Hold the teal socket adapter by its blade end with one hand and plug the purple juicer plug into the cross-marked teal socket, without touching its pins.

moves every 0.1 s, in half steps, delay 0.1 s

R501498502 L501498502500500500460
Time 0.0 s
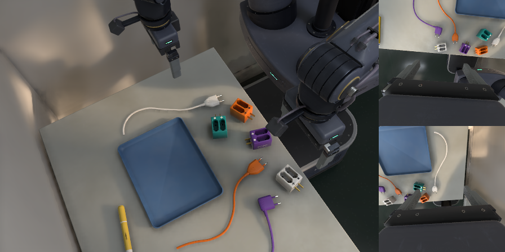C562 R464687393500600500454500589110e496628465 L537681331500600500454500589110e598619380

L500502503500494500460
L498506501500484500460
L495516496500466500500
R501500504 L492526493500444500460
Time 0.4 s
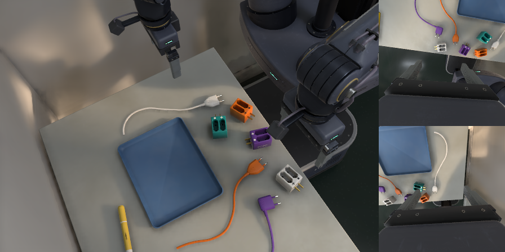C562 R464687393500600500454500589110e496628465 L537682331500600500446500584093e598619380

L490534490500426500466
L487538487498414501500
L487542487498406501500
R501498502 L487544487500406500500
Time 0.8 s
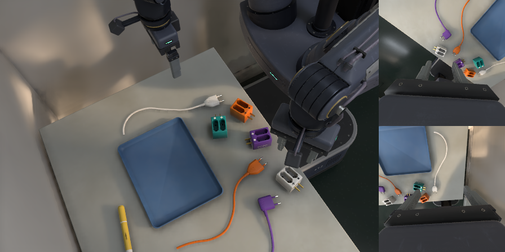C562 R464688393500600500454500589110e496628465 L534690328500600500409500541052e595619378

L486544485500404500500
L485544487500404500500
L486542488498404501500
L487542487498406501500
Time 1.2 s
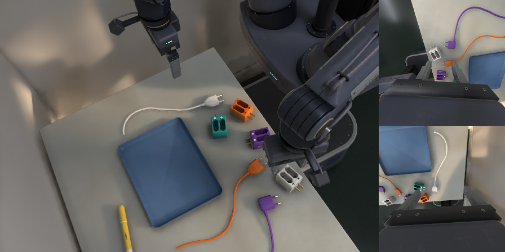C562 R464688393500600500454500589110e496628465 L531700324500600501405500470052e589620373

L487542487498406501500
L486542488500406500500
L486542488500406500500
L486544485498406501500
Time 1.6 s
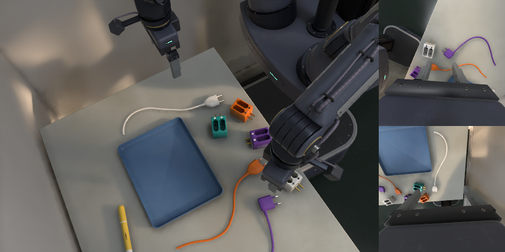C562 R464687393500600500454500589110e496628465 L528710321500600500447500415052e584621369

L487546487498410501500
L489546489500414500500
L491546492500434500500
L494548495498456501500
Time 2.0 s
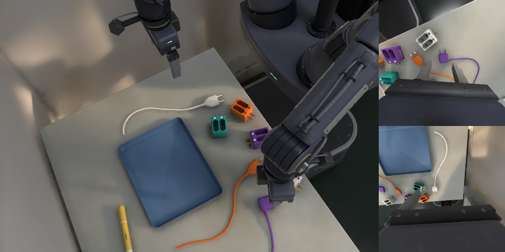C562 R464687393500600500454500589110e496628465 L525721318500600500510500401052e577623364

L497540500498476501500
L498526501
L501512502
hold
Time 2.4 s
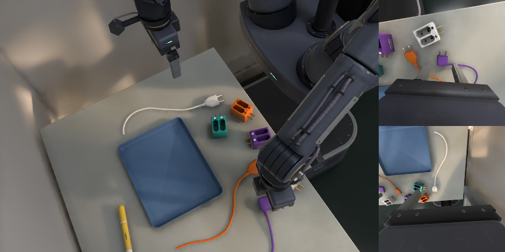C562 R464687393500600500454500589110e496628465 L524728317500600500525500403052e572625361

hold
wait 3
L501496504
hold
hold
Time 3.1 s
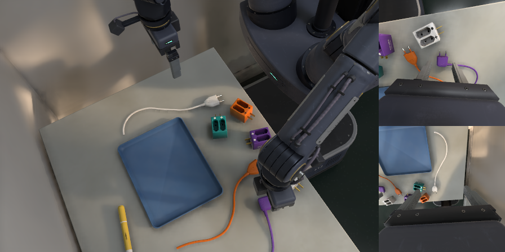C562 R464687393500600500454500589110e496628465 L524729317500600500525500403052e572625361

L501500502
L501508502
L501518502500498500500
L503530500
L503538500499498498500
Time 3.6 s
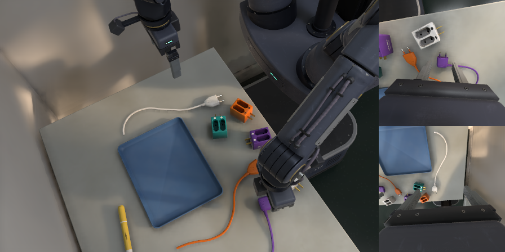C562 R464687393500600500454500589110e496628465 L524731317500600500526500403052e571626360

L501536502
L500530503500500500500
L501518502
L502510503
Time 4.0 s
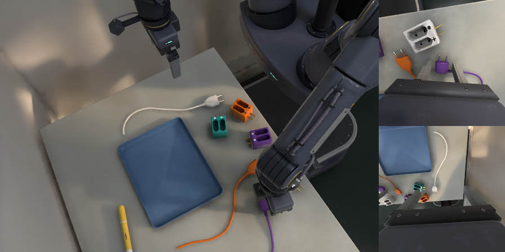C562 R464688393500600500454500589110e496628465 L525739317500600500526500404052e567628357

hold
L501500502
hold
L500498500500500500460
L500496503500500500460
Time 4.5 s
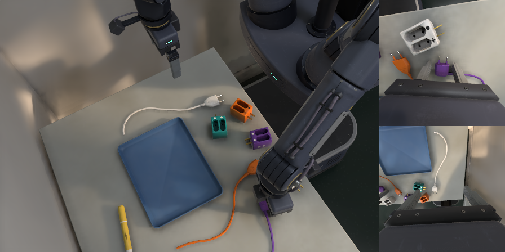C562 R464687393500600500454500589110e496628465 L525740317500600500526500404052e567628357

L500498503500500500460
hold
L501498502
L501498502500500500460
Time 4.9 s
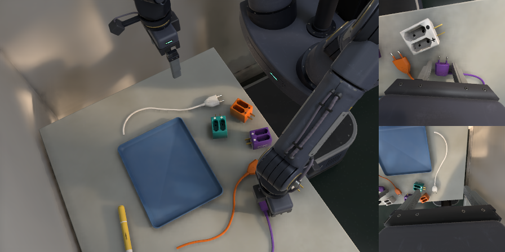C562 R464687393500600500454500589110e496628465 L525740317500600500526500404042e567629357

L501498502500500500490
L501498502500500500490
L500498503500500500490
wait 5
R503498500496498495460 L502486503
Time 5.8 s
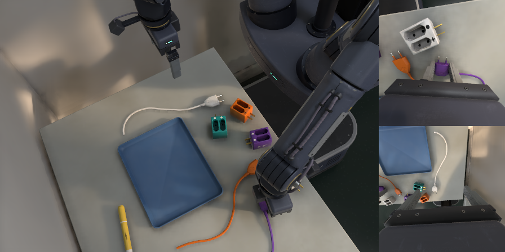C562 R464687393500600500454500589110e496628465 L525740317501600501526500404034e566629357

R505498496494498489460 L502470503
R511498491490496480460 L501444504
R516498485485494471500 L496424508500504503500
R518496481482492463460 L482416532505522514500
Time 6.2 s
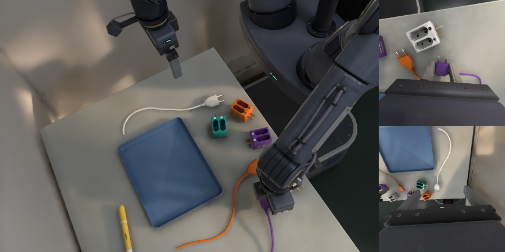C562 R466687391508600496452507588104e494629465 L525734317500600500526500404034e569626359

R518494478478490459460 L464420558511542524500
R520494477477488457460 L452438578514556532500
R520494477478490459471 L449458588517562535500
R523496477479490456500 L447466592519566538500
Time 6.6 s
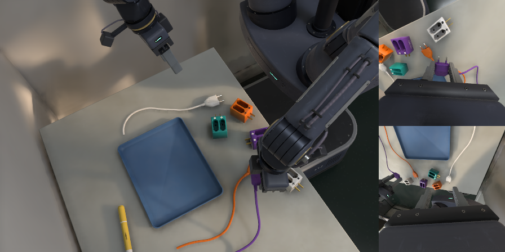C562 R470686386537591483452534581047e485634465 L518718328486599509498509400034e579622366

R524494476479490456500 L447466594521568540500
R529498475479490456500 L448468596519566538500
R536504475478490459500 L449468595518566539500
R541514478485494471500 L454468588518562537500
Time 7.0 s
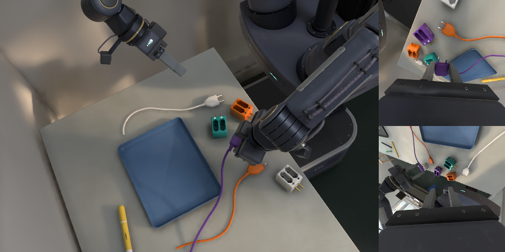C562 R475686381566571475462560570032e476643463 L506711348469589533448514416034e582622367

R545522480492496483500 L460468582517556535500
R542524485497498492500 L469476567514546527500e480514475
R531520491 L475482552512536521500
R521514494 L484486535508524514500
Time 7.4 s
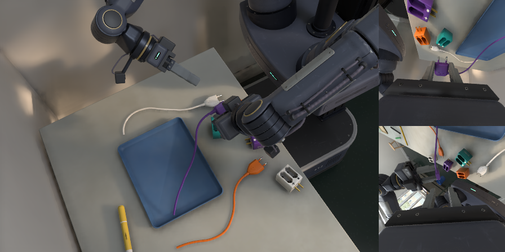C562 R484690376577558472470571564032e473647462 L497705365468576556416505446034e579624363

R513508497 L493490523505514509500
L497496512501506504500
hold
hold
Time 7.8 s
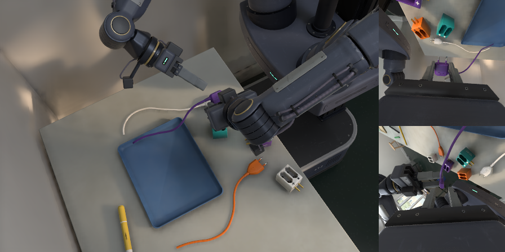C562 R487693375577558472470571564032e474647462 L495703370470571563410500457034e577625361

hold
L501498502
hold
R502498503
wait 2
R501498504
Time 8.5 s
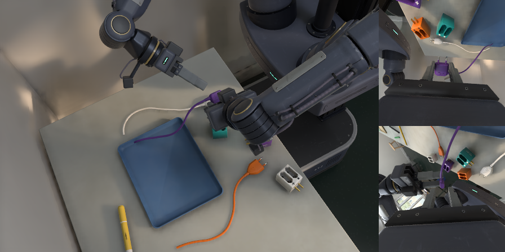C562 R487692375577558472470571564032e474647462 L495703370470572563410500457034e576625361

hold
R502500503
R508504501
R516510498499500498500
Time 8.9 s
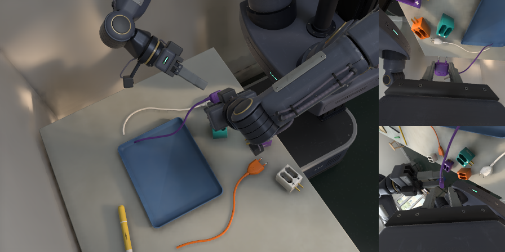C562 R487693375577558472470571564032e474646462 L495703370470572563410500457034e576625361

R525516496
R528522494499500498500
R528518494499500498500
R524514494
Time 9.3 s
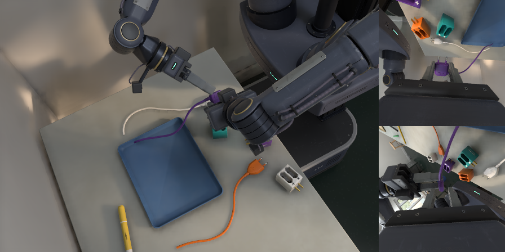C562 R492697374577557472471571563032e474646462 L495703370470572563410500457034e576625361

R518508497
R510506500
R503502500
R501500502
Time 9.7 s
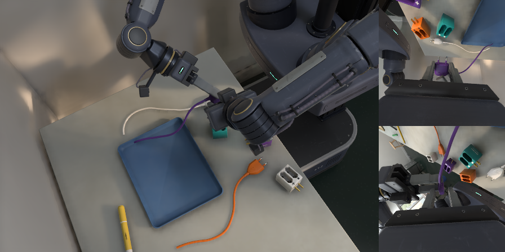C562 R495699373578556472471572563032e474646461 L495703370470572563410500457034e576625361

R501498502500500500468
hold
hold
hold
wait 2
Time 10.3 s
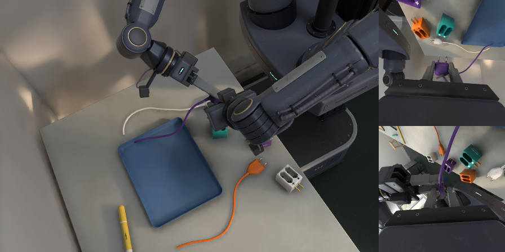C562 R495699372578556472471572563020e474647461 L495703370470572563410500457034e576625361

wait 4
L501498502500500500518
hold
hold
hold
